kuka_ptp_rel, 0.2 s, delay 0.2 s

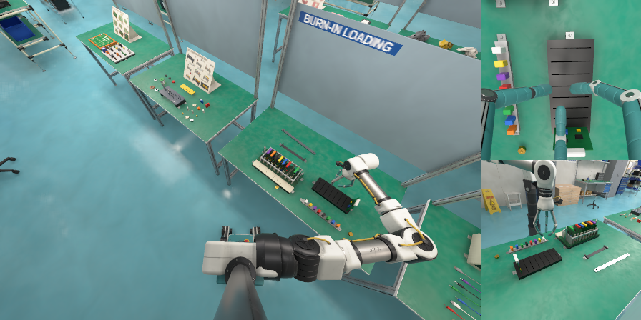R joints 43 87 -54 101 85 -80 85, 430 -605 197, 0 0 -100, 32 -95 -1, 29, tips 0 -20 199, 18 10 199, -18 10 200. Torso joints 491. Base. Camera 40 -11 1198, 47 2 -88, 3 -100 -1

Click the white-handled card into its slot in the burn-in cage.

PTP_REL {A1 -1.58, A2 2.41, A3 -1.38, A4 -5.57, A5 3.52, A6 2.61, A7 9.01}
GRIP(28.5)
